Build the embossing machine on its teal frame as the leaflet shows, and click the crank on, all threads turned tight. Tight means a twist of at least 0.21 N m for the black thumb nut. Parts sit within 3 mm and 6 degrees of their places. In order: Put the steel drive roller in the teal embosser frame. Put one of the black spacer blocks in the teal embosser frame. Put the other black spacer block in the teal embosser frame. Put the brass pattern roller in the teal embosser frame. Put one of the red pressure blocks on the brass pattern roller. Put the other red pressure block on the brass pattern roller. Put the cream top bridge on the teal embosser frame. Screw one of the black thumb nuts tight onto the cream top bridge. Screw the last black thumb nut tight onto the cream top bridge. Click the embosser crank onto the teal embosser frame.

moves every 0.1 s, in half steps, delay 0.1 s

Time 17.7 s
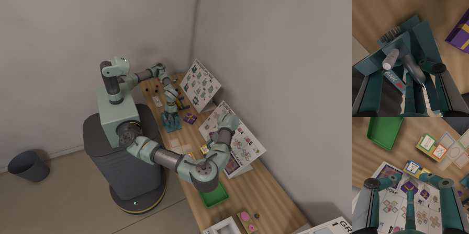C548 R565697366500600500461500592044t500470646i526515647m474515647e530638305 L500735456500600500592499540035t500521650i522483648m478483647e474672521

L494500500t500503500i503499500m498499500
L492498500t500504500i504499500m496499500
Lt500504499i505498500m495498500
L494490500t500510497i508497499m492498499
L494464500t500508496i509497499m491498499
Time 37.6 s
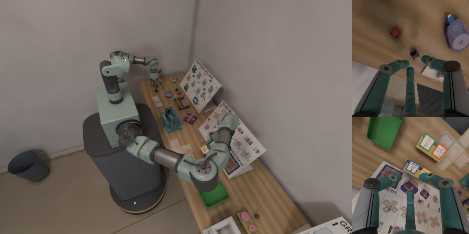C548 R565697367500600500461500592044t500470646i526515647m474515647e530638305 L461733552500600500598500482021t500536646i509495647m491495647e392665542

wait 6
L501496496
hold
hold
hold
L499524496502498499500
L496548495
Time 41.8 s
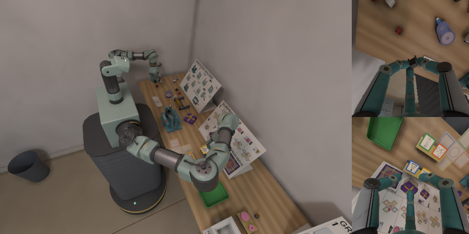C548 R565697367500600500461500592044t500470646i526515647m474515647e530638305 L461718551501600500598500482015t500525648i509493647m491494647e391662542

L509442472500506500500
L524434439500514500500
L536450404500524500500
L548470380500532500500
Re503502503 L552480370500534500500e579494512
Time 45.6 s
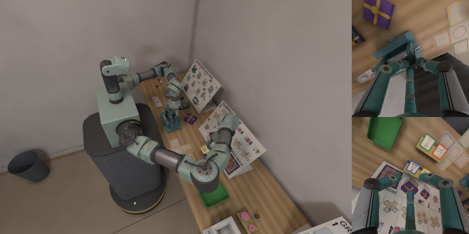C548 R565697366500600500461500592044t500470646i526515647m474515647e530638305 L506711444500600500539500408015t500525648i509493647m491494647e485663510

hold
hold
hold
L497504503499502498500
L497510505
L495516506
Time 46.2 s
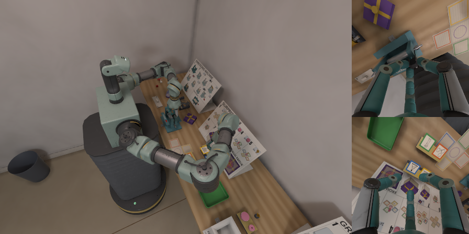C548 R565697366500600500461500592044t500470646i526515647m474515647e530638305 L506712445501600500538500407015t500525648i509493647m491494647e485664511

L497516503499500498500
hold
hold
L496500501
hold
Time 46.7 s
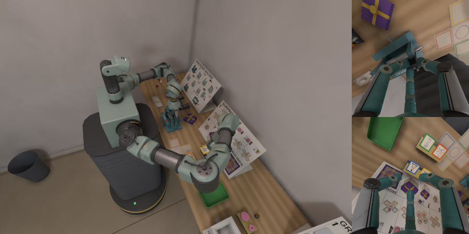C548 R565697366500600500461500592044t500470646i526515647m474515647e530638305 L505715445502600500538499407015t500525648i509494647m491494647e484666511

hold
L496518501
L496538501
L496556501
L497560503
L497552503
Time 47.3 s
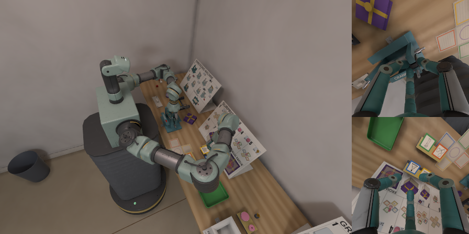C548 R565697366500600500461500592044t500470646i526515647m474515647e530638305 L505723445502600500538499407015t500525648i509494647m491494647e483671511

L496542501
hold
L496510501
hold
hold
Lt500517499i506497500m494497500
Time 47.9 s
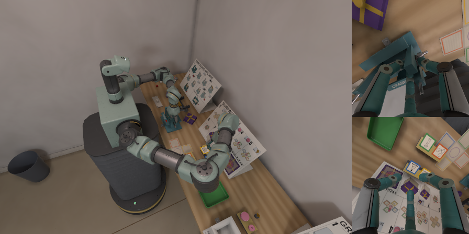C548 R565697366500600500461500592044t500470646i526515647m474515647e530638305 L505728445502600500538499407015t500525648i509494647m492494647e483674511

Lt500516498i509495500m491495500
Lt500515497i509494499
Lt500506499i504496500m496497500
Lt500497501i499501500m501501500
Lt500493502i497503501m503502500
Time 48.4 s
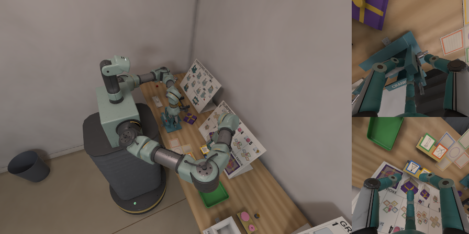C548 R565697366500600500461500592044t500470646i526515647m474515647e530638305 L505728445502600500538499407038t500542645i517489646m484490647e483675511

Li497503500
Lt500496500
hold
hold
hold
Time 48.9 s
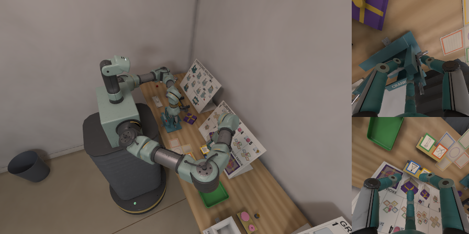C548 R565697366500600500461500592044t500470646i526515647m474515647e530638305 L505728445502600500538499407028t500534647i514492646m486492647e483675511

L497480503
L497458503
L497420503e508452498
L498394507500496500500e506436500
L502382527500482500500
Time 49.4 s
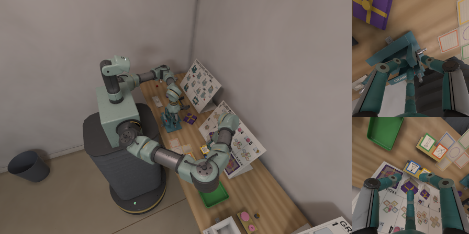C548 R565697366500600500461500592044t500470646i526515647m474515647e530638305 L505720445502600500538499407028t500534647i514492646m487492647e483671512

L506392557500464500500
L510428593500442500500
L515468621500424500500
L517498637498414501500
L518510641498412501500
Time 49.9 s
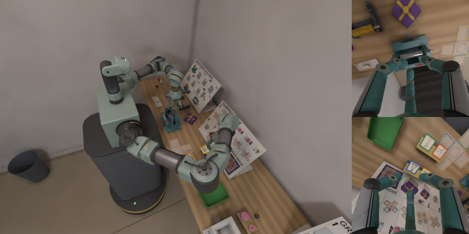C548 R565697366500600500461500592044t500470646i526515647m474515647e530638305 L508704461502600500568499427028t500534647i514492646m487492647e476659520

L520514638500412500500
L519514636501412502500e432520545
L519518636502410501500e438526537
L518522634500412500500
L518538624502416499500
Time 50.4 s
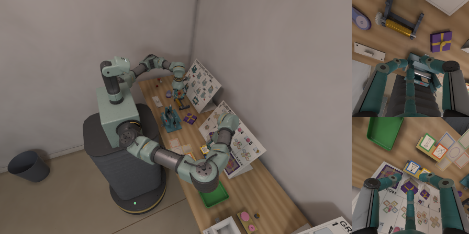C548 R565697366500600500461500592044t500470646i526515647m474515647e530638305 L513708494500600500600500491028t500534647i514492646m487492647e457664534

L514558606500424500500
L509580572502440499500
L505592540502456499500
L502594514502472499500
L501586502499480498500
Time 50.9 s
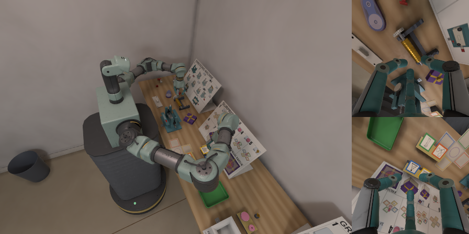C548 R565697366500600500461500592044t500470646i526515647m474515647e530638305 L515722509500600500595500532028t500534647i514492646m487492647e451672536

L498556499
hold
hold
L498498499
hold
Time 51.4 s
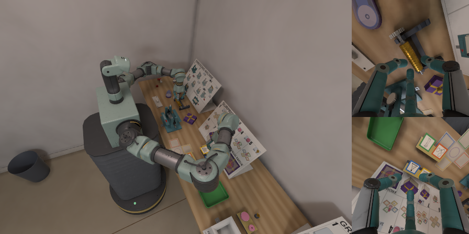C548 R565697366500600500461500592044t500470646i526515647m474515647e530638305 L516732509501600500592499538028t500534647i514492646m487492647e450680535

hold
hold
hold
L499496498
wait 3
Lt500501500i511494500m490494500
Li510494500m491495499
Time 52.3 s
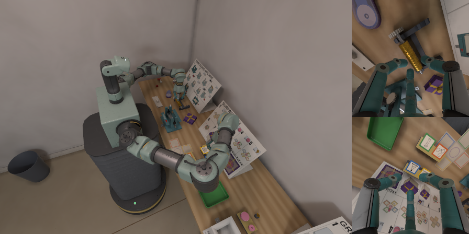C548 R565697366500600500461500592044t500470646i526515647m474515647e530638305 L516732509501600500592499538028t500534647i514492646m487492647e450680535

Li511494500m490494499
Li510494500m488494500
Li508495500
hold
hold
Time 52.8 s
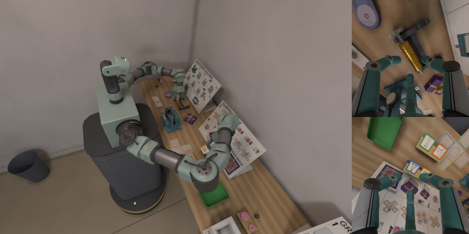C548 R565697366500600500461500592044t500470646i526515647m474515647e530638305 L516732509501600500592499538053t500535647i530483646m470483646e450680535

hold
hold
L496516499
L496536499501500502500
L496550499
L496550501
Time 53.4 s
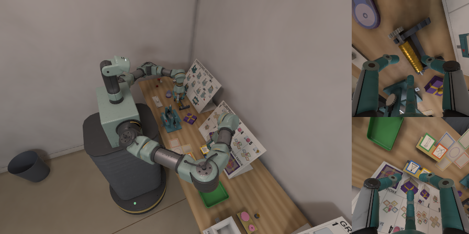C548 R565697366500600500461500592044t500470646i526515647m474515647e530638305 L516734509500600500592500538055t500535647i531482646m469483646e450681535

L496544501
L496536501
L498522499
hold
hold
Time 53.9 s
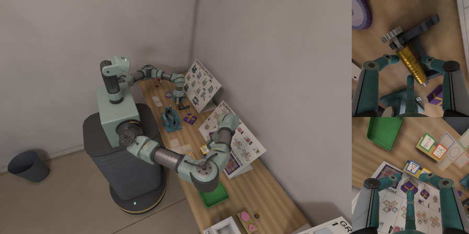C548 R565697366500600500461500592044t500470646i526515647m474515647e530638305 L515744509500600500592500538055t500535647i531482646m469483646e449686533

hold
Lt500490500i492505500m509505500
Lt500484501i490505500m510505500
L498498501t500484500
Lt500488499i492505499m508505499
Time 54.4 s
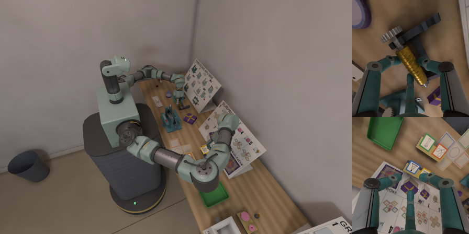C548 R565697366500600500461500592044t500470646i526515647m474515647e530638305 L515744509500600500592500538039t500525648i525485647m476485647e449686533

Lt500481496i491508499m509507499
Lt500479495i490511498m510510498
Lt500476492i490513496m510513496
Lt500471487i492516494m508516494
Lt500469483i495518494m504518494
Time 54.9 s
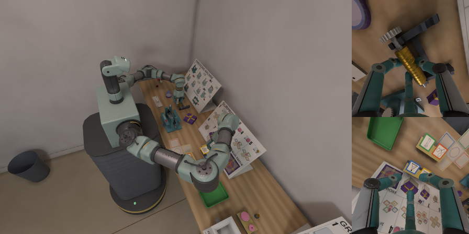C548 R565697366500600500461500592044t500470646i526515647m474515647e530638305 L516744509500600500592500538031t500522650i519485648m481484648e449686533

hold
hold
hold
L498474499t500493496i502504499m497504499
L498446499t500488492i504507498m496507498
L498408499t500485490i505510496m494510497
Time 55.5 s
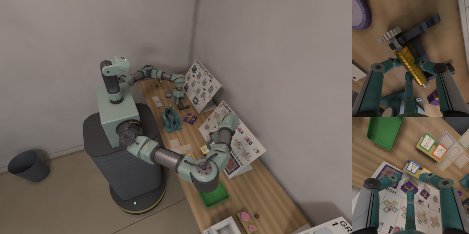C548 R565697366500600500461500592044t500470646i526515647m474515647e530638305 L515742509499600500592501538033t500522649i521484647m480484647e449685534

L498384501t500479488i505513496m494513498
L498374499t500474485i505515496m494515498e516440506
L499384498t500471485i504516498m496516499e516442504
L499420496e515460500
L499458498e510476499
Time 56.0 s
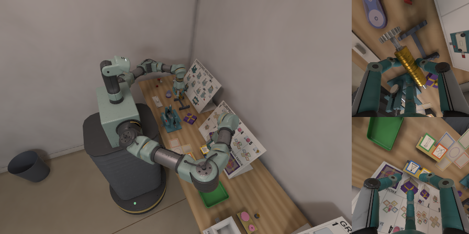C548 R565697366500600500461500592044t500470646i526515647m474515647e530638305 L515719509500600500592500538034t500521647i522485645m478485646e451673536

Le506492498
hold
hold
L495466489
L490440474
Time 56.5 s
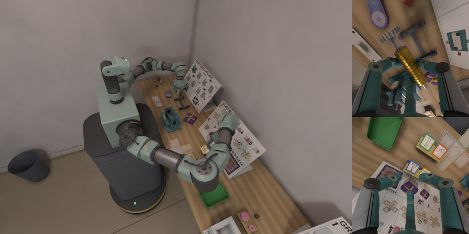C548 R565697366500600500461500592044t500470646i526515647m474515647e530638305 L515718509500600500592500538034t500521647i522485646m478485647e451672536

L480430437
L469444401
L461464374502500499500
L459474366e554492472
L459480366e561498466
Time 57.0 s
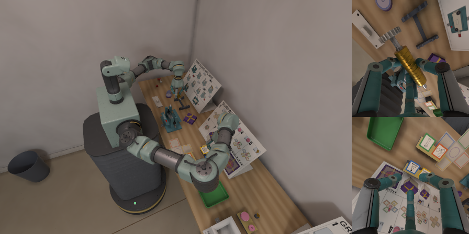C548 R565697366500600500461500592044t500470646i526515647m474515647e530638305 L510707489500600501592499538034t500521647i522485646m478485647e458667533

L459484366e567500459
L459486366e577498448
L460494370e577500444
L465512396
L474528424
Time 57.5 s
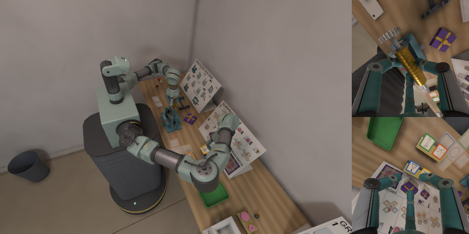C548 R565697366500600500461500592044t500470646i526515647m474515647e530638305 L502706461500600501592499538034t500521647i522485646m478485647e474667522

L484544461
L491546484
L496534499
L496522501
hold
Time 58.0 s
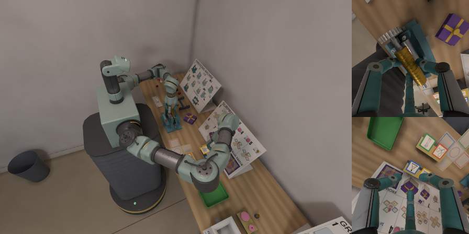C548 R565697366500600500461500592044t500470646i526515647m474515647e530638305 L500715456500600501592500538034t500521647i522485646m478485647e476673519

L498502499
hold
hold
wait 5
L497494503
hold
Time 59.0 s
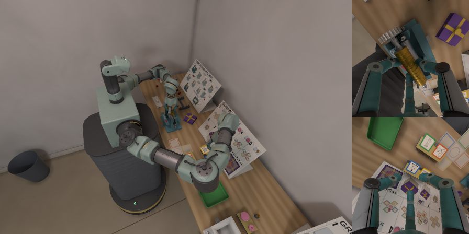C548 R565697366500600500461500592044t500470646i526515647m474515647e530638305 L500717456500600501592500538034t500521647i522485646m478485647e476675519

hold
L496494501
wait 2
L496500501
L497506503
L497512503
L497512503
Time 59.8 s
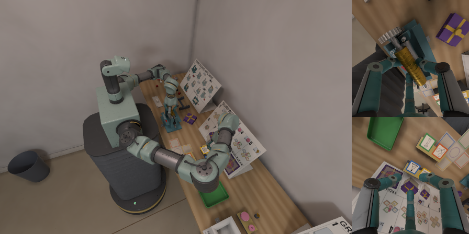C548 R565697366500600500461500592044t500470646i526515647m474515647e530638305 L500717456500600501592500538034t500521647i522485646m478485647e475675519

hold
hold
hold
L498514499
L498530499
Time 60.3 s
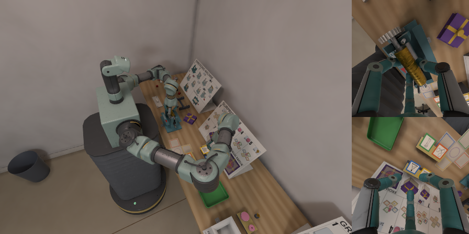C548 R565697366500600500461500592044t500470646i526515647m474515647e530638305 L500719457500600501592500538034t500521647i522485646m478485647e475676519

L496538501
L496530501
L496514501
hold
hold
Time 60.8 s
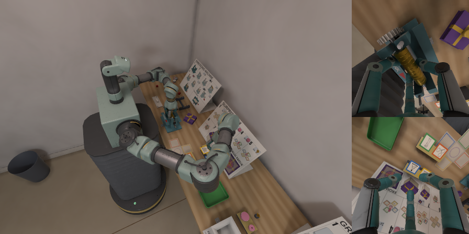C548 R565697366500600500461500592044t500470646i526515647m474515647e530638305 L500726457500600501592500538034t500521647i523484646m478484647e473681519

hold
L496498501t500497500i499502500m501502500
L494498500t500499500i500499500m501500500
Lt500501500i501499500m498499500
L494496500t500501499i503499500m497499500
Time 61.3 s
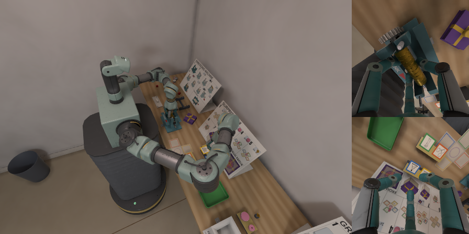C548 R565697366500600500461500592044t500470646i526515647m474515647e530638305 L500726457500600501592500538037t500524648i523483647m478483647e473681519

L494494500498500501500t500502499i504499500m495499500
L494488500t500502499i504499500m496499500
L494460500i501500500m499500500
L494426502t500500499i498501500m501501500
L493394510i496502500m502501500
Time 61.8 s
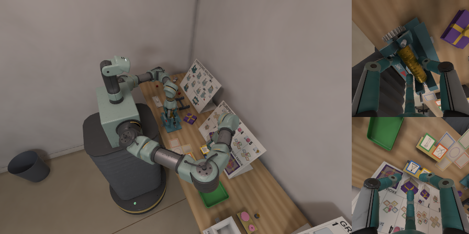C548 R565697366500600500461500592044t500470646i526515647m474515647e530638305 L499723456500600500592500538044t500527647i527482647m474482647e473680520

L489382526t500503500i498502500m501501500e495420518
L477408563500502500500t500503500i499502500m500502500e457438544
L464446598500504500500i501501500e414458569
L455486626500506500500i501501500e377482586
L452506635500506500500e362492582
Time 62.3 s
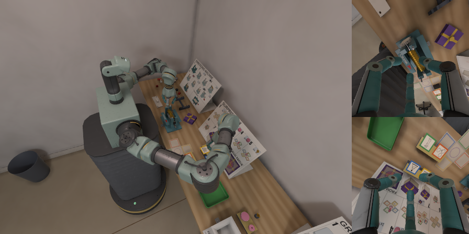C548 R565697366500600500461500592044t500470646i526515647m474515647e530638305 L494704470500600500593500537043t500530647i525485647m475485647e463666530

L452516635t500499500e356500571
L451520633500506500500e356504557
L453518632e359498544
L455520632502506499500
L453520632502506499500
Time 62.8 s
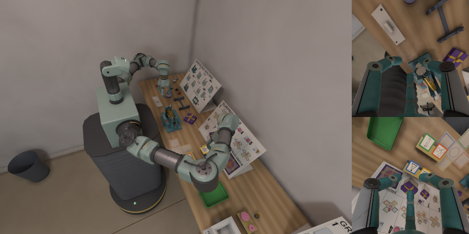C548 R565697366500600500461500592044t500470646i526515647m474515647e530638305 L485709499500600499594500533042t500529647i525485647m475485647e431666543

L453520632
L453520632500506500500
L455520630
L453520631500506500500
L453520631502506499500
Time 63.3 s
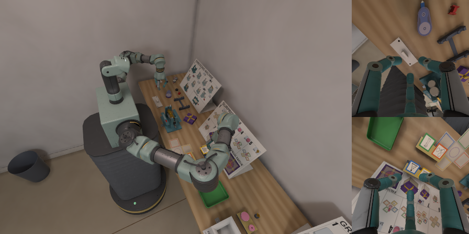C548 R565697366500600500461500592044t500470646i526515647m474515647e530638305 L475714528500600499596500529042t500529647i525485647m475485647e407664544

L453518632502506499500
L455520632502506499500
L455522630
L456528627502506499500
L460542614
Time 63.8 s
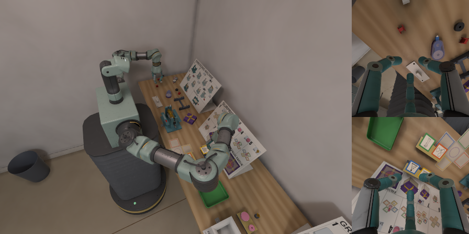C548 R565697367500600500461500592044t500470646i526515647m474515647e530638305 L466719557500600499597500526042t500529647i525485647m475485647e396664543

L467558595502506499500
L478574559
L489576526
L497554503
hold
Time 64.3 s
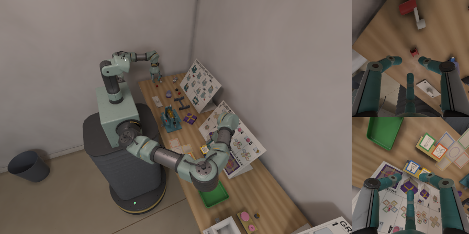C548 R565697367500600500461500592044t500470646i526515647m474515647e530638305 L461732570500600499597500523042t500529647i525485647m475485647e396666543

hold
hold
hold
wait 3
L501496496
hold
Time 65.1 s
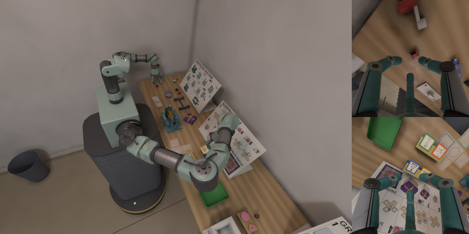C548 R565697367500600500461500592044t500470646i526515647m474515647e530638305 L461734570501600500597499523042t500529647i525485647m475485647e396667543

hold
hold
Lt500507500i491505500m509506500
Li492505502m508505502
Li492505502m509505502
Li490506500m511506499
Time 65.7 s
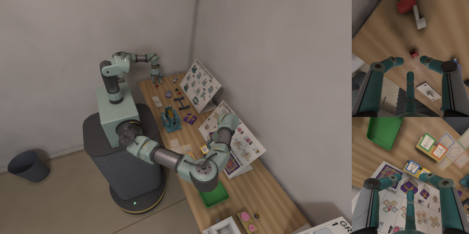C548 R565697367500600500461500592044t500470646i526515647m474515647e530638305 L462734569501600500597499523036t500535647i519489648m481489648e396667543

Li490506498m510506498
hold
hold
hold
hold
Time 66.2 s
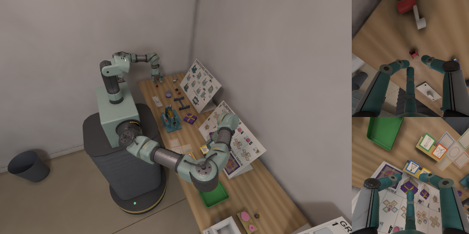C548 R565697367500600500461500592044t500470646i526515647m474515647e530638305 L462734569501600500597499523021t500535647i509495647m491495647e396667543

L499516498
L498534499501500502500
L498548499
L498548499
L499542498
L499534496
